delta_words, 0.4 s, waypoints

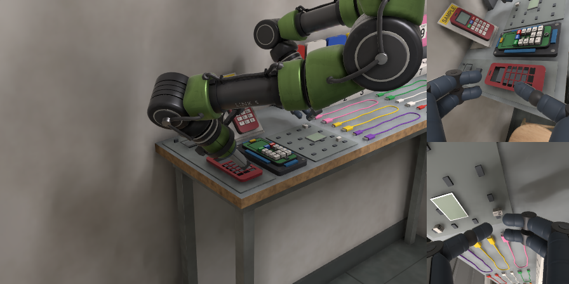R 228 506 1212, 26 95 14, -43 -2 90, 13, tips 0 -15 130, 12 14 131, -12 14 131. L 13 450 950, 19 52 84, 68 55 -49, 40, tips 0 29 130, 12 -28 131, -12 -28 131. Base. Camera 534, -1 42 91, 100 3 0

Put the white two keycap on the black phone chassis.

R right 3 down 2 away 2 tipnear 10 cw 3 tipleft 14 close 1t500501500i500500500m500499500 L away 1t500500500i500500500m500500500 B500500500
